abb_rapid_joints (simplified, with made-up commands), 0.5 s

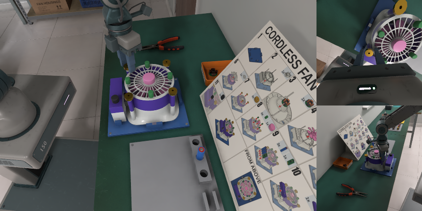R joints 1 11 24 116 -6 54 -22, 439 145 124, 0 -1 -100, 75 -66 0, 31. Torso joints 365. Camera 605 -335 542, -10 61 -78, 99 10 -5
MoveAbsJ [0.6,10.8,24.0,116.5,-5.7,54.1,-22.3], v10, fine, tool0;
g_MoveTo 31.1;
Set_torso [364.8];

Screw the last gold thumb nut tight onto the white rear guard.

MoveAbsJ [8.2,11.4,32.7,116.8,-7.9,53.9,-89.1], v80, fine, tool0;
